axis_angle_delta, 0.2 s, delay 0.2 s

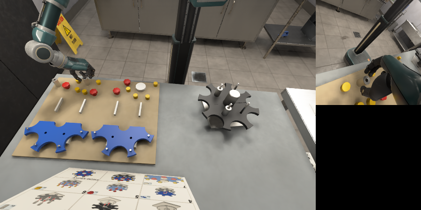R 193 -594 58, 1 0 -100, -44 90 0, 33, tips 15 22 124, 24 71 125, 7 70 125, -10 40 66, -21 40 59. Base. Camera 808 -357 611, -58 13 -81, 17 98 4

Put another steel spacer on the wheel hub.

position: 0.0 0.0 -0.4; gripper: 1.9; thumb: 0.0 0.6 0.0; index: 0.0 -0.8 0.0; middle: 0.0 -0.8 0.0; ring: 0.0 0.0 0.0; little: 0.0 0.0 0.0
base: 0.0 0.0 0.0
